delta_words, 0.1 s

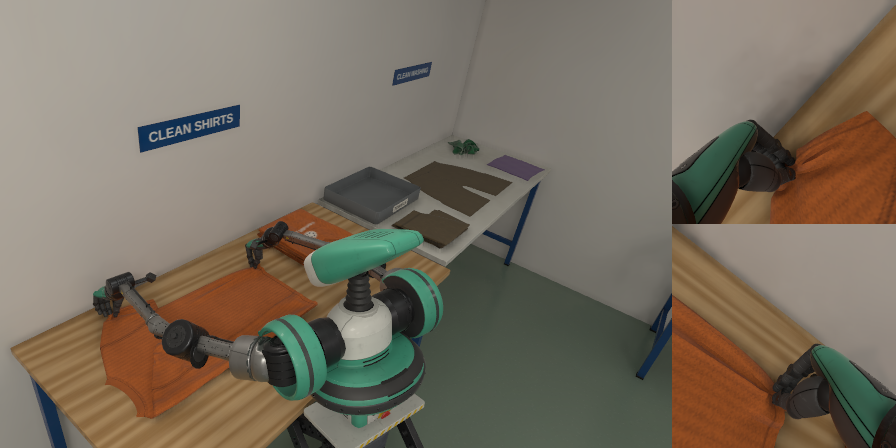R -193 1132 1529, -1 100 -1, -77 0 63, 0, tips 15 37 125, 22 51 126, 6 49 126, -12 47 122, -28 49 109. L -606 1146 1215, -7 100 -3, 66 3 -75, 0, tips 15 -38 126, 22 -53 126, 3 -50 127, -13 -47 122, -28 -50 109. Base. Camera 1964, 6 51 86, 99 -11 0

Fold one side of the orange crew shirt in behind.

R right 0 open 1t504534483i497479490m499491495r500500500l500500500 L right 3 up 9 near 2 tipaway 0 open 1t504464482i497520491m502513493r500500500l500500500 B500500500
